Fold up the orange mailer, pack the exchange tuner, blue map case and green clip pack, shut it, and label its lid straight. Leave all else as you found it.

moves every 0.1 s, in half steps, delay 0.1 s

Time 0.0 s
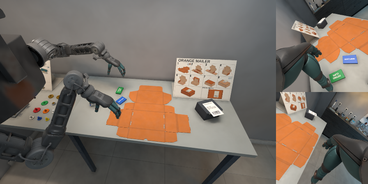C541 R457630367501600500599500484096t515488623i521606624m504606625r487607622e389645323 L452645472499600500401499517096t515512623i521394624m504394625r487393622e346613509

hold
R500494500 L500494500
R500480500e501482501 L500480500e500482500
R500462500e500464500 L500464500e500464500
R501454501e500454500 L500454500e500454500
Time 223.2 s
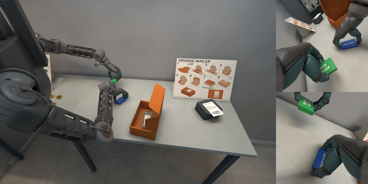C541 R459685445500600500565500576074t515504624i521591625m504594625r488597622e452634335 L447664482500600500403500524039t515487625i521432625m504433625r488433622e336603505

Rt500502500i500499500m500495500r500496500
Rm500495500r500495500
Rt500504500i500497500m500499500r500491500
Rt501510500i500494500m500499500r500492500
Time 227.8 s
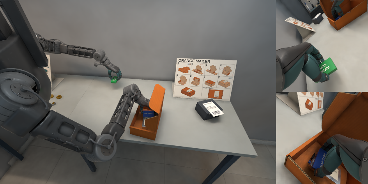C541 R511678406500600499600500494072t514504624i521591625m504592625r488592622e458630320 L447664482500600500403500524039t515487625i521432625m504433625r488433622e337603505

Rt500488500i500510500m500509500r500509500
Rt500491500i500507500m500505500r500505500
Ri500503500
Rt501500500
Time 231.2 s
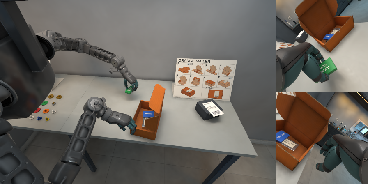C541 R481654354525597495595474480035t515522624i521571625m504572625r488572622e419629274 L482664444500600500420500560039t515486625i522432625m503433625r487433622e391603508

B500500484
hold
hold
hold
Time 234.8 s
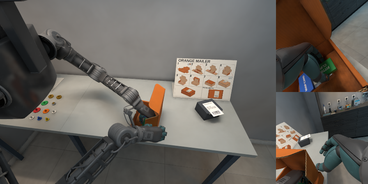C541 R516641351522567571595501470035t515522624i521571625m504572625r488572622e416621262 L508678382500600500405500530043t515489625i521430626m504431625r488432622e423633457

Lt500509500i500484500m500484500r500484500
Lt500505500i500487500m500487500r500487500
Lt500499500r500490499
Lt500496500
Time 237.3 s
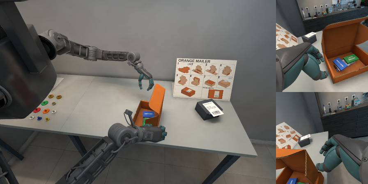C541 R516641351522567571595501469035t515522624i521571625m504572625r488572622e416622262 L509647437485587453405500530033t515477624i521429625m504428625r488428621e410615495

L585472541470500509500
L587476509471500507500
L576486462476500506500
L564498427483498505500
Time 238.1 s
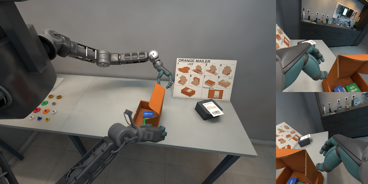C541 R516641351522567571595501469035t515522624i521571625m504572625r488572622e416622262 L538641424478567429405500530033t515477624i521429625m504428625r488428621e437614471

L499502501500500500500
hold
hold
R499500520 L491500487
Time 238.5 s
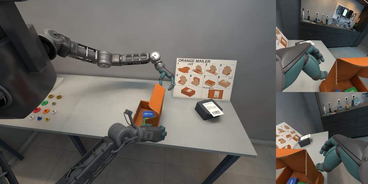C541 R516641351522567571595501470035t515522624i521571625m504572625r488572622e416622262 L538641423478567429405500530033t515477624i521429625m504428625r488428621e437614471

R498500540500498500500 L478500474
R498500545 L477500469
R500500538 L483500470
R502500534 L484500468e488508508
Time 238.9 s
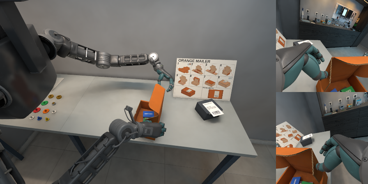C541 R516641357521567571596501470035t515522624i521571625m504572625r488572622e418624266 L535641419478567429404500530033t515477624i521429625m504428625r488428621e434616472

R497502532 L480502472
R482508528499500496500 L471506489499500496500
R465514518498500491500 L462514503498500491500
R457522512498500491500 L457522510498500491500
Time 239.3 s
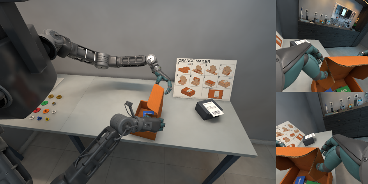C541 R515641364522567571596499470034t514522624i521571625m504572625r488572622e419627271 L531641414478567429405501530034t514477624i521429625m504428625r488428621e430619475

R459526511498500491500 L459526511498500491500t502501500
R461528511499500490500t501499500i500499500e466516499 L463528513496500490500t502501500
R461532511498500489500 L464532514496500490500t502501501
R463538510496500490500t502500500i500498500m500499500 L466536510498500491500
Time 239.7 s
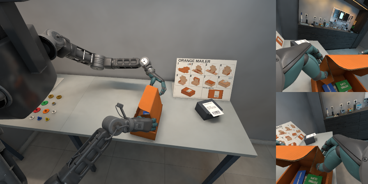C541 R506646366528566569595491470036t515522624i521573625m504573625r488572622e410632271 L521647417484567427405509530035t515478624i521428625m504428625r488428621e418625480

R467542509498500491500 L468540510498500491500t500499500r500504500
R471542507498500491500i500497500m500498500 L474542510496500490500t500493499i500503500m500501500r500505500
R474544505496500490500 L477544510496500490500t500489497i499506499m500503499
R480546502496500490500i499497500 L481546506498500489500t500492498i499506499
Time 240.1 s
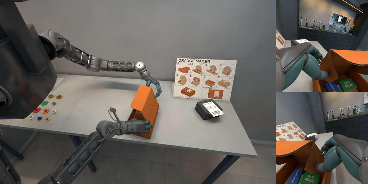C541 R500653368532566568594484471036t516521624i521573626m504572626r488572622e404635272 L516653419488566426406516529034t515477624i521427625m504428625r488431621e412628480

R486546502496500490500t500501500 L486546505499500490500t500496499m500502500r500502500
R490530501499500493500m500501500 L491532502497500494500t500501501i500503500
Ri500497499 L496514501499500499500t500503501i500501500m500500501
Rt499501500 Li500501500r500502500
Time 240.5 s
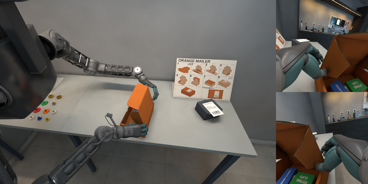C541 R497662368537565567593477471034t516522624i521572626m504571625r488572622e396639275 L514662420493565424407523529025t515471623i521431625m504431625r488434621e407632478

Li500502500m500501500
hold
Lt500502501i500501500
Rt500499501i500499500m500501500r500501500
R499480487500494494500t500487500i500512500m500512500r500512500 L507482510497506494500t501503501i500499500m500498500r500498501
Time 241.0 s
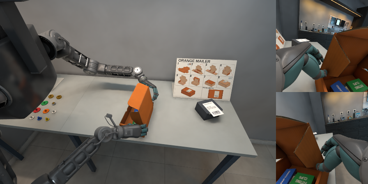C541 R497662368537565567593477471034t515522624i521571625m504572625r488572622e396638275 L514662420493565424407523529026t515473624i521431625m504431625r488436621e407632478

R498450469499484487500t500485500i500514500e514462441 L517452525493516490500t501508500i500493500m500492500r500490501
R503434465498476480500t501485499e520448427 L524432526489524483500t501514500i500488500m500487500r500487501
R508434476498472477500t500495500i500504500e522450439 L519432515489528480500t500514500i500488500m500488500r500484500
R506440489500472476500t500501500e522456453 L511440506489528480500t500509500r500489499
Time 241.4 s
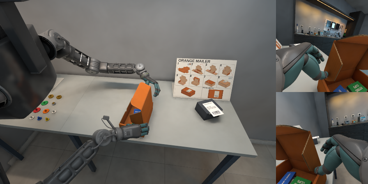C541 R497652363535562570593467483062t515506624i521584625m504583626r488583622e399630263 L517652424489562422414533539047t515484624i521422625m504422625r488425622e415629476

R505444493500472476500t501503500i500499500m500499500r500499500 L507444505488528481500t500499500i500501500m500501500r500497499
R502450496500472476500t501507500i500497500m500498500r500495500 L504450502487530480500t500499500i500501500m500501500r500499499
R500458500500472476500t501509500i500495500m500497500r500499500 L499458499487530480500
R496468504499472479500t501510500i500494500m500496500 L493466498487528480500t500501500i500499500m500499500
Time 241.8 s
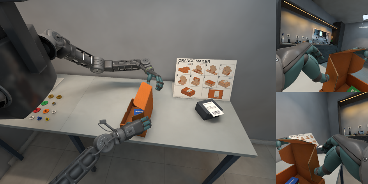C541 R498640362530557576587451502057t515510624i521583625m504582626r488581622e404622256 L518640425481557420430549552053t515487624i521419625m504419625r488418621e425625473

R494474505499472479500t500508499m500497499 L489472497489528480500
R494476508500472476500t499497500i500502500m500501500 L490476495489530480500
R493476510500470476500t499494500 L489478494489530480500
R493476510500470476500 L487476495487530480500
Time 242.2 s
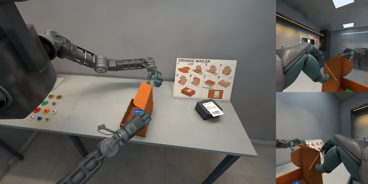C541 R496635364524554581577439517046t515518624i521578625m504579625r488582622e406618254 L516635424473554420447561559054t515488624i521419625m504418625r488418621e431622470

R494476508500472476500 L487476495488528481500
R494484508499480484500 L492482497492522486500
R497492506499490493500
hold
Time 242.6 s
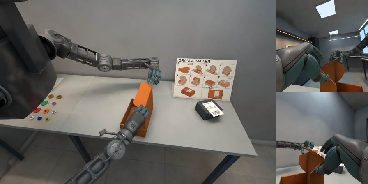C541 R494630366516551584561428532054t515512624i521582625m504581626r488582622e412614253 L513630424464551422469572562054t515488624i521419625m504418625r488418621e439615465

L497502500500500500500
hold
hold
R507504510501500501500 L498504489500498503500
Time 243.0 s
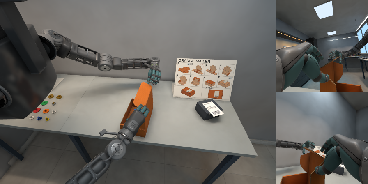C541 R494630366516552584561428533054t515512624i521582625m504581626r488582622e412614253 L513630423464551422469573562054t515488624i521419625m504418625r488418621e439616465

R516510529503496506500 L493512471503496506500
R514514539501496504500 L486516467501496504500
R504514534500496497500 L478518477499496496500
R489518524496498490500 L474518489496498490500
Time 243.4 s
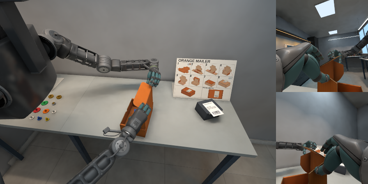C541 R497632372513551585562429533055t515512624i521582625m504581626r488582622e416617257 L511632419465551422466571561054t515488624i521419625m504418625r488418621e434621465

R478518518495500486500 L469518499495500483500e467524511
R471516513494500479500 L469514504494500479500e467522514
R466516513494500473500 L467516509493500474500
R463516513493500471500 L464516509491500473500
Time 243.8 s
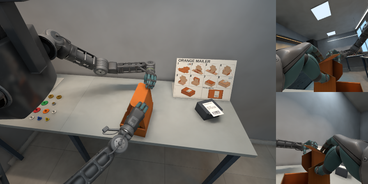C541 R492636375519552583552423537055t515512624i521582625m504582626r488582622e411622260 L505636419472552419476578558054t515488624i521419625m504418625r488418621e427626467

R464518511493500471500 L466518507493500471500t499501500
R474514507494500479500t501500501 L476514506495500480500
R487508504 L489506502498500491500
Rm500499499
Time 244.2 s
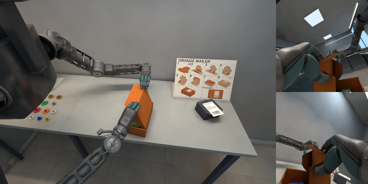C541 R486638377529552580538417540056t514512625i521582625m504582626r488582622e406627261 L499639420481552417489583554055t515488624i521419625m504418625r488418621e422630468

Rt501501500
Ri500499500r500495500
R499504501500500500500t500507499i500495500m500497500r500494500 L499502501t500499500
R488510505498500489500t500506499 L489510502496500490500
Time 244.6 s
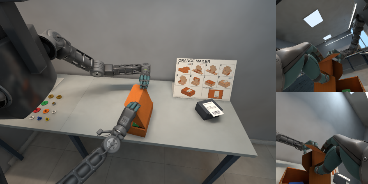C541 R487638377529552580538417540055t515512625i521582625m504583625r488580622e406627261 L499639420481552417490583554055t514489624i521419625m504418625r488418621e422630468

R474520507495500477500t500506499i500495500m500496500r500497500 L476518506495500477500t501499500
R466528510493500471500 L467526506493500471500
R466530510491500470500 L469528507491500470500
R471530507490500468500t501500500i500497500m500498500 L471530507490500468500
